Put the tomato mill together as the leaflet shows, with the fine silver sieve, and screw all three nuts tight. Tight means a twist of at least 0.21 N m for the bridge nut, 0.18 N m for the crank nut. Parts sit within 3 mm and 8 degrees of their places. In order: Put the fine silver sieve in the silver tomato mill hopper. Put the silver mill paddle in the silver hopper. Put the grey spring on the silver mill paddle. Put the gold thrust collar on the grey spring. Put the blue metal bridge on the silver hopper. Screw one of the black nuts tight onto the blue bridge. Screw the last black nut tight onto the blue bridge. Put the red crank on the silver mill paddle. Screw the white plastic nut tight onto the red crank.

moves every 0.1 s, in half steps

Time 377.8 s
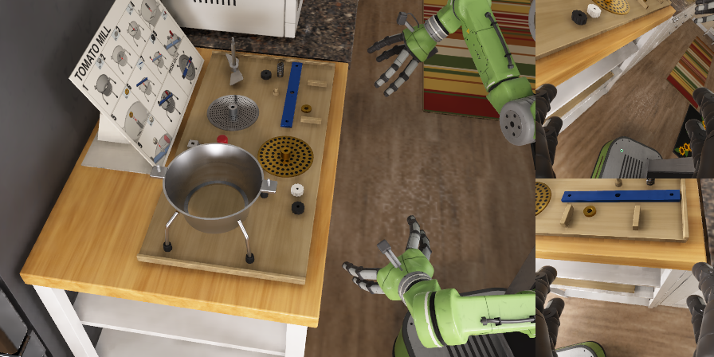C549 R568730544429571495501508600126t518426647i518574647m482574647r482426647e636710478 L553730409486554583581457541126t518574647i518426647m482426647r482574647e632718378

R502498500 L502498500
R502494500 L502494500
R502482500e500484500 L502484500e500484500
R502468498e500468498 L502468498e502468500
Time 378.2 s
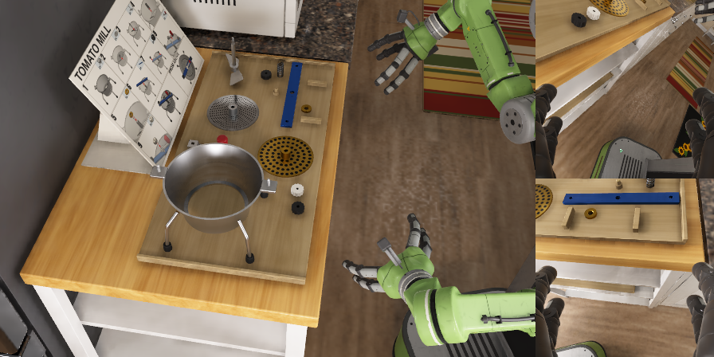C549 R568728544429571495501508600126t518426647i518574647m482574647r482426647e636709478 L553727409486554583581457541126t518574647i518426647m482426647r482574647e632717378

R504454501e500456500 L502454498e500458500
R504446501e500454502 L504446499e498454500
R502446500e500454502 L504446501e498452500
R502454498e500456500 L502454500e500454500
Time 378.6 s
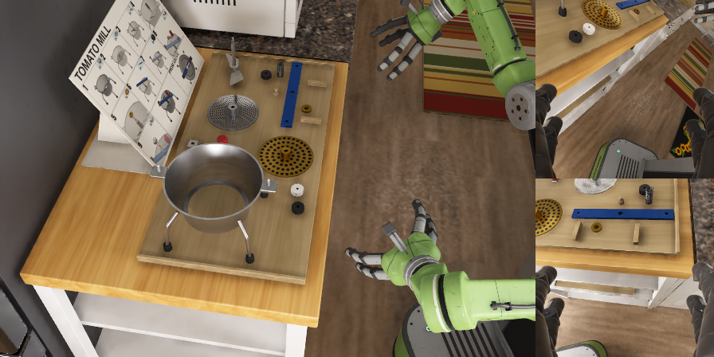C549 R568717544429571495501508600126t518426647i518574647m482574647r482426647e636699478 L553716409486554583581457541126t518574647i518426647m482426647r482574647e632707377

R502456498e500456498 L502456500e500456500
R502456500e500456500 L502456500e500456500
R502454500e500456500 L502454498e500456500
R502456500e500456500 L502456498e500456500
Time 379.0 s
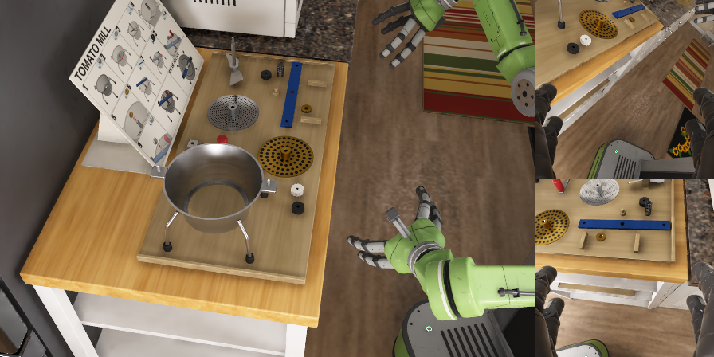C549 R568707544429571495501508600126t518426647i518574647m482574647r482426647e636690478 L553707409486554583581457541126t518574647i518426647m482426647r482574647e632698377

R502458498e500456498 L502458500e502458500
R502470498e501462496 L504470501e504462501
R504484501e500478498 L504484501e504476501
Le502492500
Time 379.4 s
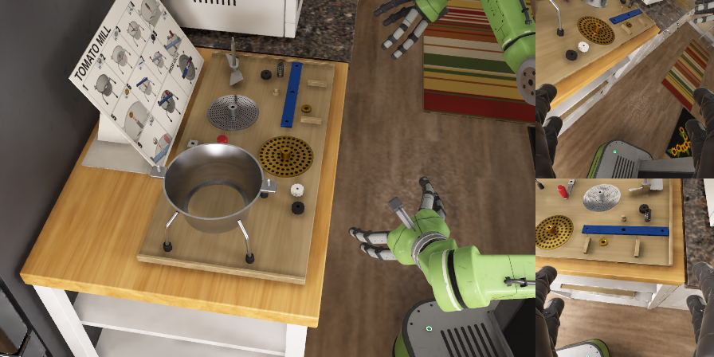C549 R568702544429571495501508600126t518426647i518574647m482574647r482426647e636682478 L553702409487554583581457541126t518574647i518426647m482426647r482574647e632690378

R502498500
hold
hold
L502498498
B505500500
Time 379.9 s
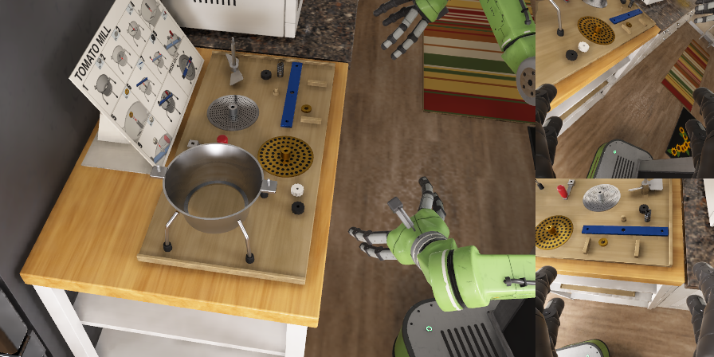C549 R568702544429571495501508600126t518426647i518574647m482574647r482426647e636682478 L553702409487554583581457541126t518574647i518426647m482426647r482574647e632690378

B515499500
B528498500
B539497500
B547497501
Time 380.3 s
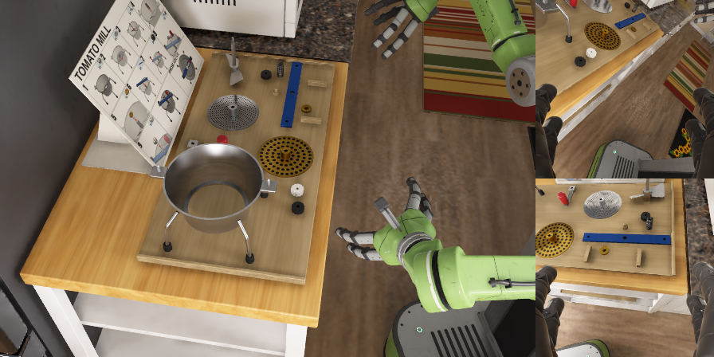C549 R559702543429570495501508600126t518426647i518574647m482574647r482426647e625682477 L544701408486554583581458541126t518574647i518426647m482426647r482574647e622690376

B552496501
B551496500
B547497500
B539498500
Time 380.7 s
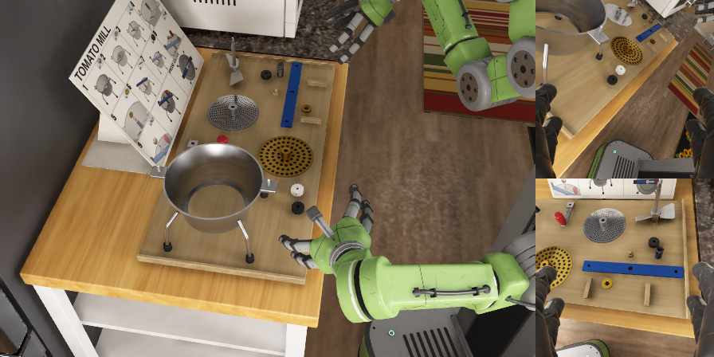C549 R535703540430571495501508600126t518426647i518574647m482574647r482426647e604682474 L520703405487554583580457541126t518574647i518426647m482426647r482574647e601690374

B529498500
B517499500
hold
hold
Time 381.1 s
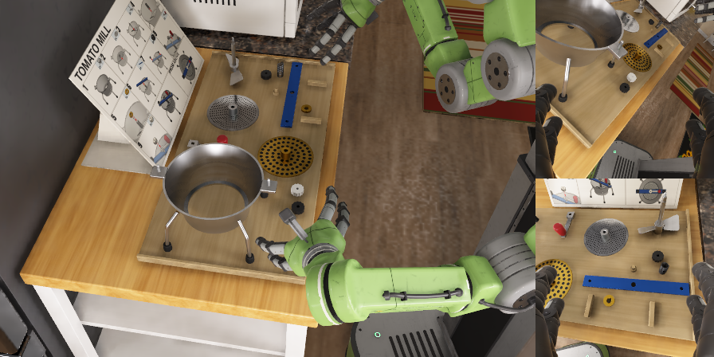C549 R527703539430571495501508600126t518426647i518574647m482574647r482426647e596682473 L512702404486554583581457541126t518574647i518426647m482426647r482574647e593690373

hold
hold
hold
hold
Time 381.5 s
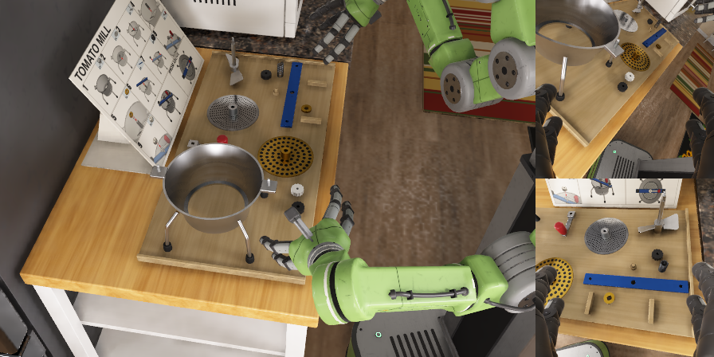C549 R528702539429570495501508600126t518426647i518574647m482574647r482426647e596682473 L514702404486554583581457541126t518574647i518426647m482426647r482574647e593690373

hold
hold
hold
hold
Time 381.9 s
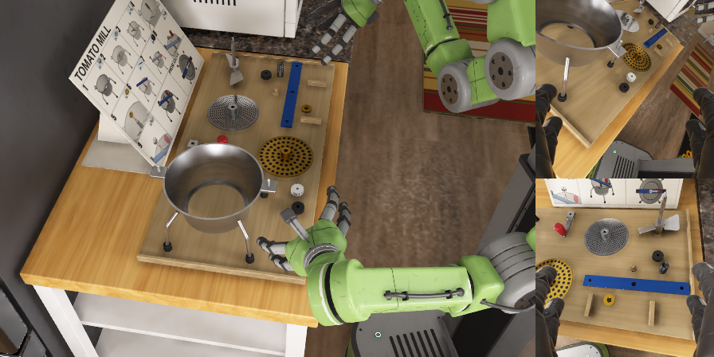C549 R528702539429571495501508600126t518426647i518574647m482574647r482426647e596682473 L513702404486554583581457541126t518574647i518426647m482426647r482574647e593690373

R487494494503498494500t500505500i500495500m500495500r500505500 L496494477497496508500t500495500i500505500m500505500r500495500
R466496488507494485500t500510500i500490500m500490500r500510500 L486490453492492513500t500492500i500508500m500508500r500492500
R435516478509490471500t500511500i500489500m500489500r500511500 L479486433489490518500t500488500i500512500m500512500r500488500
R412542470513486460500t500509500i500489500m500489500r500511500 L475484421488488524500t500490500i500511500m500511500r500489500
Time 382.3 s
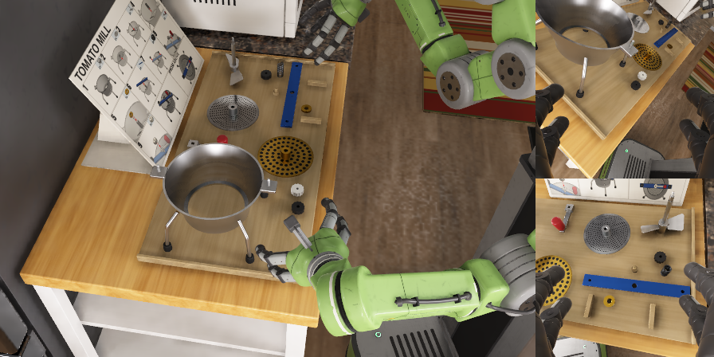C549 R521704537438578495498504600112t518436647i518564647m482564647r482436647e594682477 L510700395478557579582466547114t518565647i518435647m482435647r482565647e592690371

R396556466514482454500t500507500i500489500m500489500r500511500 L474484414485486526500t500493500i500511500m500511500r500489500
R390560465513480451500t500505500i500489500m500489500r500511500 L474484414485486526500t500495500i500511500m500511500r500489500
R388560464513480451500t500505500i500489500m500489500r500511500 L474482414485486526500t500495500i500511500m500511500r500489500
R390558465513480451500t500506500i500489500m500489500r500511500e375480543 L476484417486486524500t500494500i500511500m500511500r500489500e498498489
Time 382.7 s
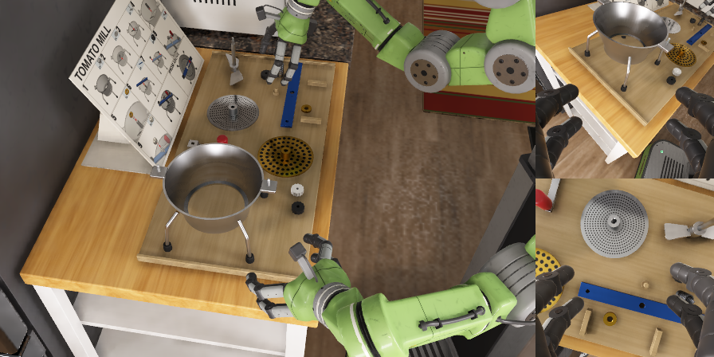C549 R498717530470595497484498599091t518444647i518551647m482551647r482449647e578679488 L504697377460558570581487557091t518556647i518449647m482449647r482551647e592690367

R394558465508480455500t500508500i500489500m500489500r500511500 L481486432488488520500t500493500i500511500m500511500r500489500
R406554467505482460500t500509500i500489500m500489500r500511500 L488490451491492515500t500492500i500511500m500511500r500489500
R441546478504488474500t500509500i500489500m500489500r500511500 L495492473494496509500t500491500i500512500m500512500r500488500
R477538490504494489500t500509500i500488500m500488500r500512500 Lt500491500i500511500m500511500r500489500
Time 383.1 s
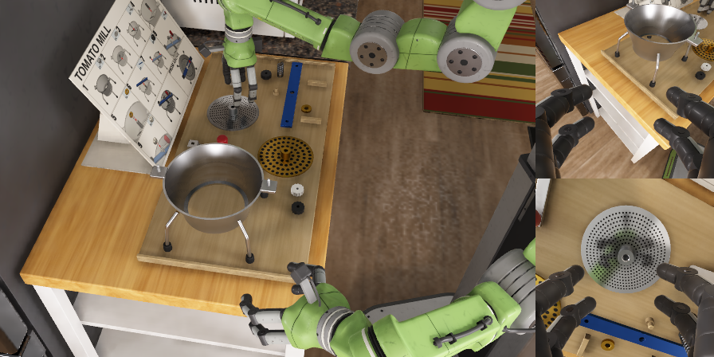C549 R480729523499600499471500596067t518455647i518537647m482537647r482463647e552673494 L500695365449558564578500562068t518546647i518462647m482462647r482538647e591689364

R500524498t500508500i500494500m500494500r500506500 Lt500491500i500505500m500505500r500495500
Rt500510500i500494500m500494500r500506500 Lt500490500i500504500m500504500r500496500
R504498499t500512500i500496500m500496500r500504500 Lt500499499
Rt500504499i500493498m500493498r500507498 Lt500492498i500516496m500516496r500484496
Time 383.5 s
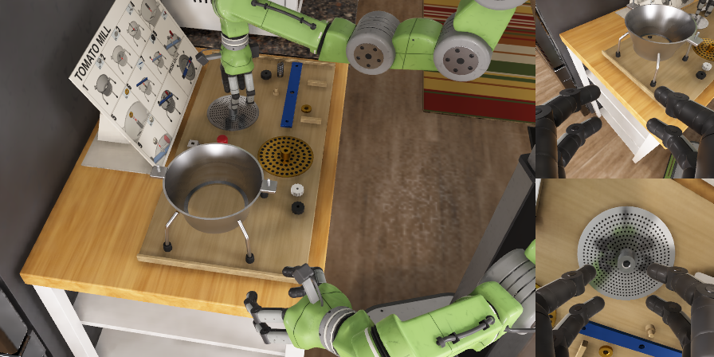C549 R480732523500600500471500596046t518467647i518529647m482529647r482471647e551673494 L501695365449558564578501563051t518536647i518469647m482469647r482531647e592689364

Rt500514496i500477493m500477493r500523493 Lt500497500i500501500m500501500r500499500
Rt500502500i500498500m500498500r500502500 Lt500496500
R502508502t500511498i500490497m500490497r500510497 Lt500498500
R507524505500498500500t500497502i500511503m500511503r500489503e498500502 Lt500498500i500497500m500497500r500503500e494510497
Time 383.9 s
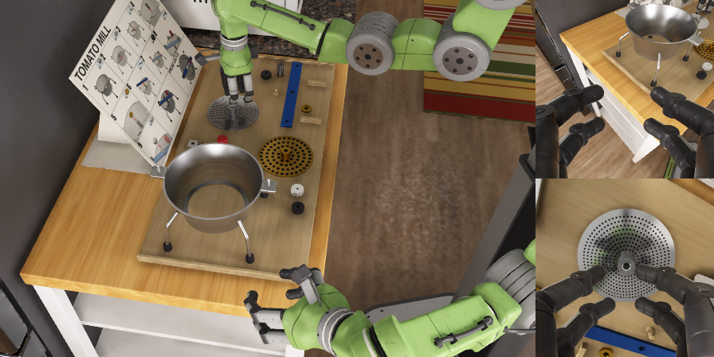C549 R479733523500600500471500596026t518476646i518518645m482518645r482482645e551674494 L500695365449558564578500562045t518532646i518471647m482471647r482529647e592689364

R509538508t500497501 L504498499
R507544505
R504538503
R502528500
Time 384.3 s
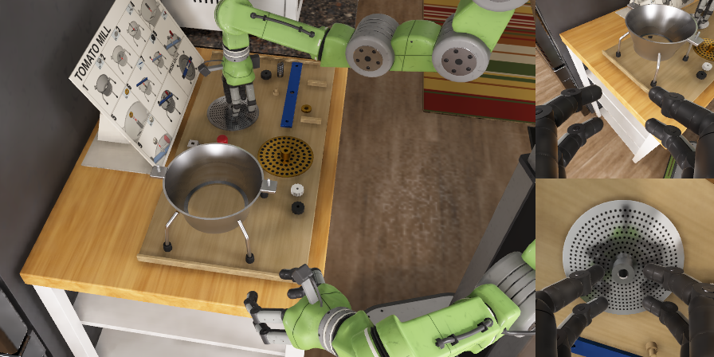C549 R480742524500600500470500595037t518473647i518526647m482526647r482474647e551676494 L500695365449558564578500563044t518530646i518470646m482470646r482530646e591691364

R502516498
Rm500501500
hold
R504508499i500501500m500501500
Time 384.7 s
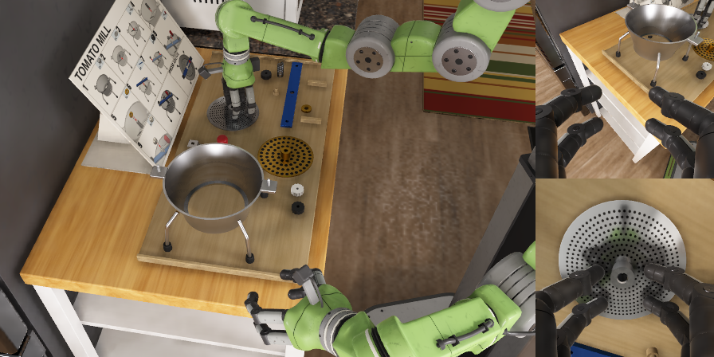C549 R480743524500600500470499595037t518473647i518527646m482527646r482474646e551676494 L500695365449558564578500563044t518530646i518470646m482470646r482530646e591691364

Rr500498500
R504504499
R506496499r500498501
R507492497t500505500i500495500m500495500r500505500
Rt500511500i500489500m500489500r500511500
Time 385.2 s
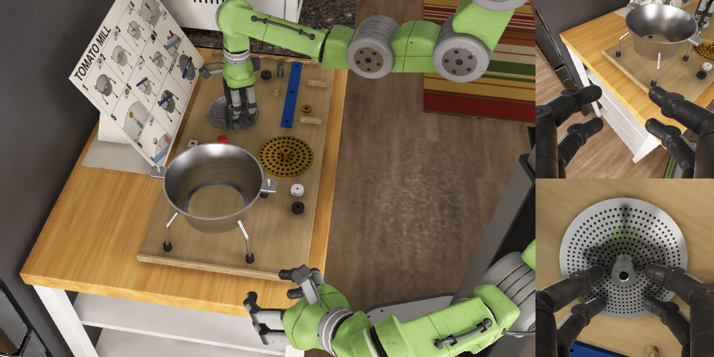C549 R480742524500600500470500595036t518474647i518526646m482526646r482474647e552676494 L500695365449558564578500563044t518530646i518470646m482470646r482530646e591691364

Rt500512500i500489500m500489500r500512500
Rt500511500i500489500m500489500r500512500
R504498501t500503498i500495498m500495498r500505498
Rt500509495i500485493m500488494r500512494
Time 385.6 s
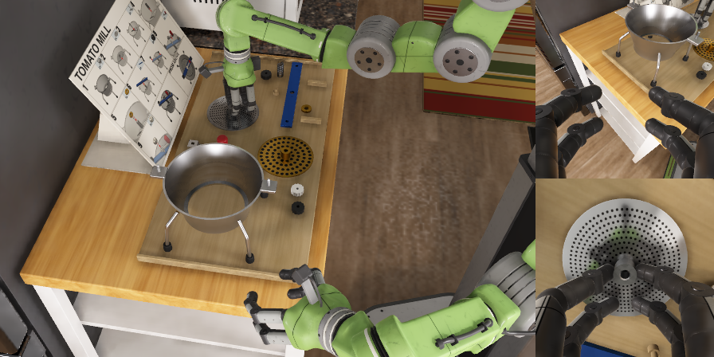C549 R480742524500600500470500595018t518484647i518518647m482514646r482487646e552676494 L500695365449558564578500563044t518530646i518470646m482470646r482530646e591691364

Rt500515492i500476488m500481490r500518490
Rt500517492i500477489m500483491r500517491
Rt500518492i500476489m500486494r500513494
Rm500487494
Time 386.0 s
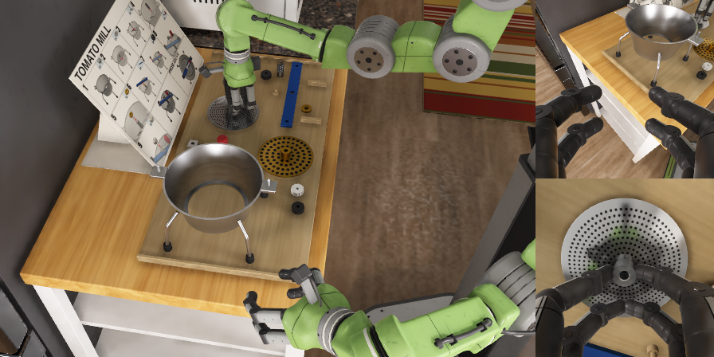C549 R480742524500600500470500595015t518485646i518516645m482505641r482494642e552676494 L500695365449558564578500562044t518530646i518470646m482470646r482530646e591691364

hold
Rt500517493
hold
hold
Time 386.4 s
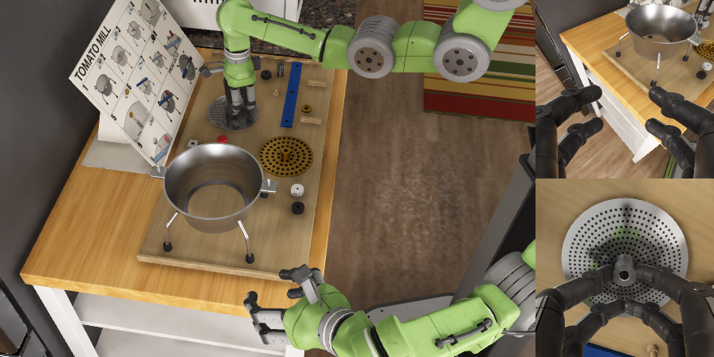C549 R480742524500600500470500595015t518485646i518516645m482505642r482494642e552676494 L500695365449558564578500563044t518530646i518470646m482470646r482530646e591691364

hold
R502496498
hold
R504496499
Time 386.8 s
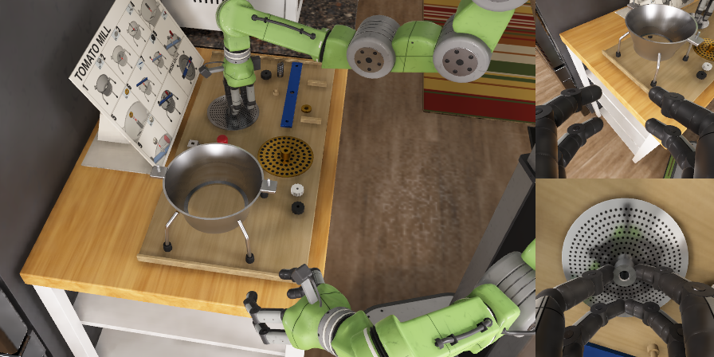C549 R480742524500600500470500595015t518485646i518516645m482505642r482494642e552676494 L500695365449558564578500562044t518530646i518470646m482470646r482530646e591691364

hold
hold
R503476496
R502452490
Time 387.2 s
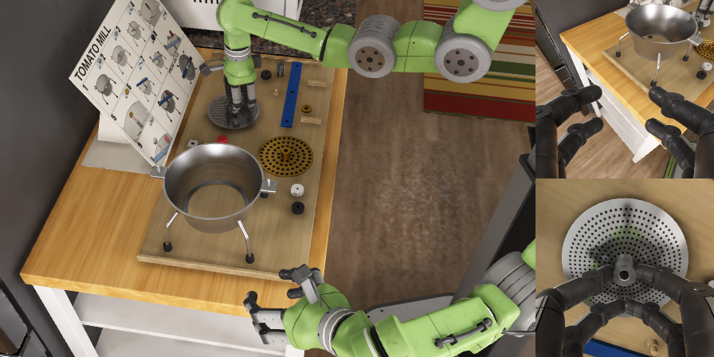C549 R481739524500600500470500595015t518485646i518516645m482505642r482494642e552675494 L500695365449558564578500563044t518530646i518470646m482470646r482530646e591691364

R500434467
R498424443
R498414420
R497410410
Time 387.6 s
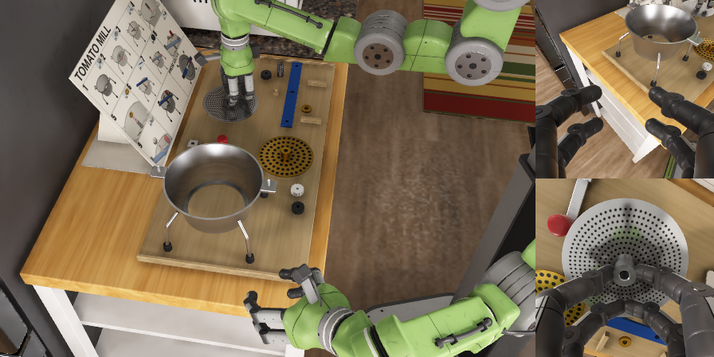C549 R480722511499600501470499595015t518485646i518516645m482505642r482494642e554670489 L500695365449558564578500562044t518530646i518470646m482470646r482530646e591691364

R495414400
R496424394
R495438388
R495450379
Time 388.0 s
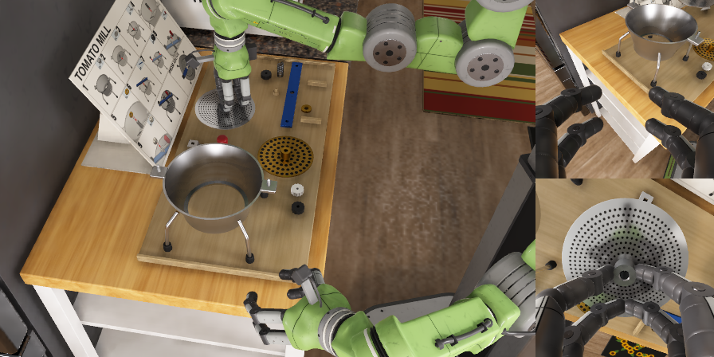C549 R479708488499600501470499595015t518485646i518516645m482505642r482494642e555661481 L500695365449558564578500562044t518530646i518470646m482470646r482530646e591691364

R493466375
R494476371
R494484369
R496488371
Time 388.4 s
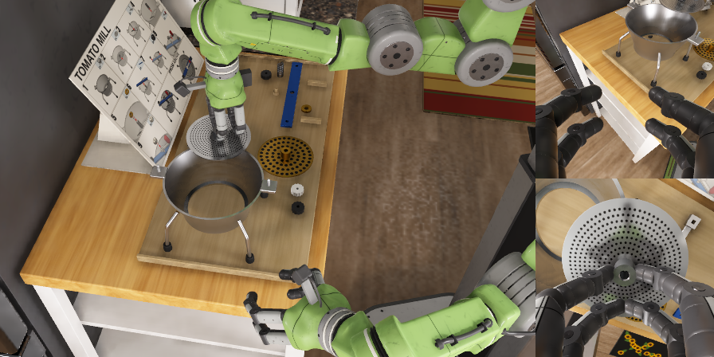C549 R477703461500600501470499595015t518485646i518516645m482505642r482494642e553655472 L500695365449558564578500563044t518530646i518470646m482470646r482530646e591691364

R497490378
R497492392
R497506424
R501520462
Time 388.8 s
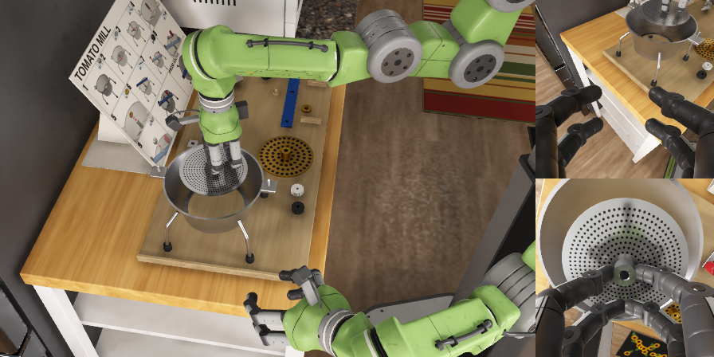C549 R476704441500600501470499595015t518485646i518516645m482505642r482494642e550652463 L500695365449558564578500563044t518530646i518470646m482470646r482530646e591691364

R502516488
R502504498
hold
hold
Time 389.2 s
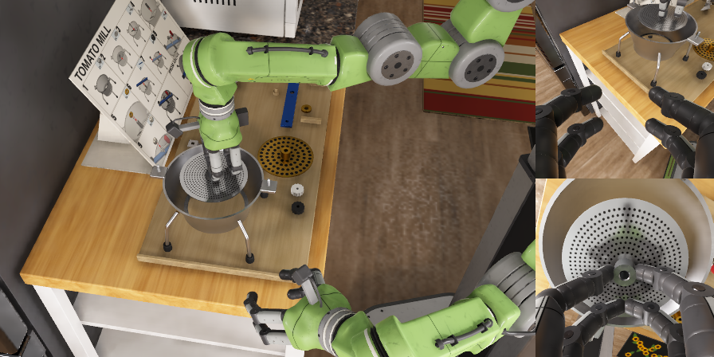C549 R476705440500600500470500595015t518485646i518516645m482505642r482494642e550653462 L500695365449558564578500563044t518530646i518470646m482470646r482530646e591691364

R502498502
hold
R502498502
R501498504
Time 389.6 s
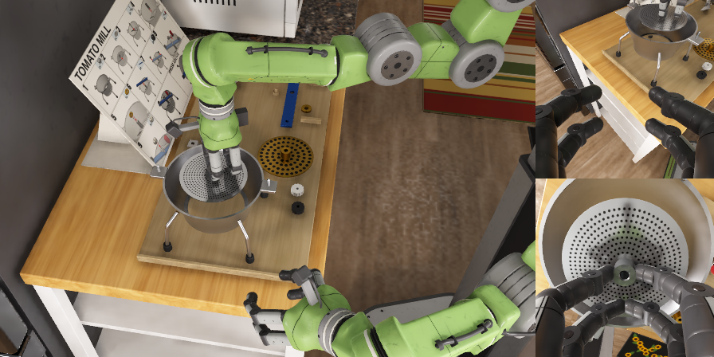C549 R476705440500600500470500595015t518485646i518516645m482505642r482494642e550653462 L500695365449558564578500563044t518530646i518470646m482470646r482530646e591691364

hold
hold
hold
R502518502498500500500
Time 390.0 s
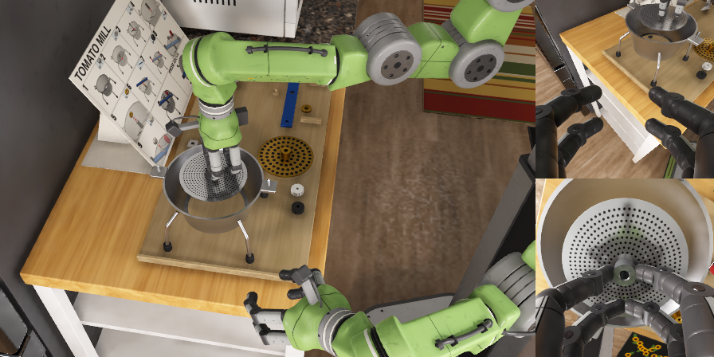C549 R476706440500600500470500595015t518485646i518516645m482505642r482494642e549653462 L500695365449558564578500563044t518530646i518470646m482470646r482530646e591691364

R502538502498500498500e494526501 Le498498500
R502552502
R502558502
R502560502
